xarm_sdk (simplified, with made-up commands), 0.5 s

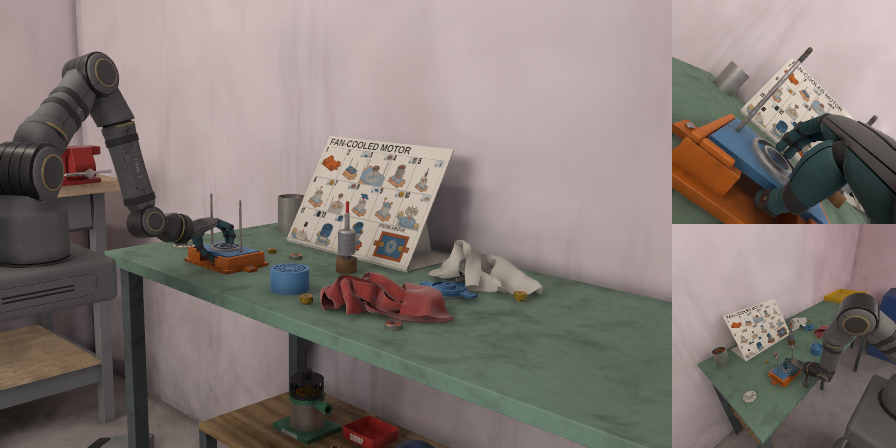R 519 72 39, 59 7 -81, 81 -6 58, 46, tips 13 10 104, 20 68 105, 6 68 105. Base. Camera -517 -1427 463, 67 72 -20, 73 -68 1
arm.set_servo_cartesian([519.5, 72.0, 39.3, 144.1, -5.2, 89.5])
arm.set_gripper_position(485)
arm.move_thumb(12.5, 9.6, 104.2)
arm.move_index(19.9, 67.8, 104.8)
arm.move_middle(5.9, 68.4, 104.8)
base.move(0.0, 0.0, 0.0)

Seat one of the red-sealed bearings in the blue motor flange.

arm.set_servo_cartesian([498.5, 71.9, 44.1, 144.1, -5.2, 89.5])
arm.set_gripper_position(476)
arm.move_thumb(12.5, 9.9, 104.3)
arm.move_index(19.9, 68.0, 104.8)
arm.move_middle(5.9, 68.5, 104.7)
